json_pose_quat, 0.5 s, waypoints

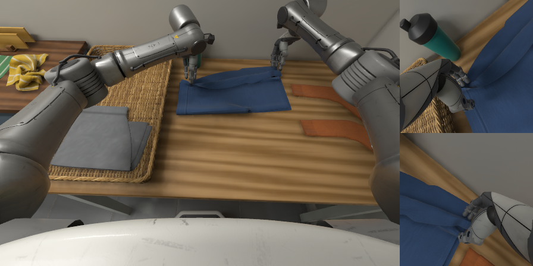R 792 -348 845, -42 0 -91, 91 0 -42, 45, tips 14 20 134, 25 81 136, 6 82 135, -11 82 131. L 707 32 843, -39 0 -92, -92 0 39, 45, tips 14 -20 134, 24 -82 135, 6 -82 135, -11 -81 131. Base. Head 0 58. Camera 126 -1 1346, 52 0 -85, 0 -100 0
{"right": {"position": [0.792, -0.348, 0.845], "rotation": [0.153, -0.690, -0.690, 0.153], "gripper": 0.045, "thumb": [0.014, 0.020, 0.134], "index": [0.025, 0.081, 0.136], "middle": [0.006, 0.082, 0.135], "ring": [-0.011, 0.082, 0.131]}, "left": {"position": [0.707, 0.032, 0.843], "rotation": [0.139, 0.692, -0.695, -0.139], "gripper": 0.045, "thumb": [0.014, -0.020, 0.134], "index": [0.024, -0.082, 0.135], "middle": [0.006, -0.082, 0.135], "ring": [-0.011, -0.081, 0.131]}, "base": [0.000, 0.000, 0.000], "head": [0.002, 1.014]}

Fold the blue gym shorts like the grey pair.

{"right": {"position": [0.748, -0.331, 0.945], "rotation": [0.031, -0.708, -0.705, 0.028], "middle": [0.007, 0.082, 0.135]}, "left": {"position": [0.672, 0.022, 0.943], "rotation": [0.031, 0.706, -0.707, -0.032], "thumb": [0.013, -0.020, 0.134]}}
